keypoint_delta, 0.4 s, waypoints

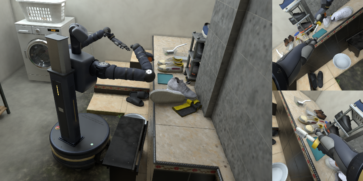R 148 729 1644, 18 98 10, 79 -21 58, 0, tips 65 96 78, 21 43 89, 5 38 83, -11 38 78, -29 43 69. L -125 708 1817, 10 98 -17, -97 14 22, 30, tips 55 -104 75, 27 -143 97, 4 -153 102, -18 -145 98, -40 -123 85. Base. Camera 1564, 3 53 85, 100 -6 0

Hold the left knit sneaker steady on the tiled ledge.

R500500500t499499502i500499494m500500493r500500495l500499498 L500500500t501500500i500500500m500501501r500500500l500500500 B483500477
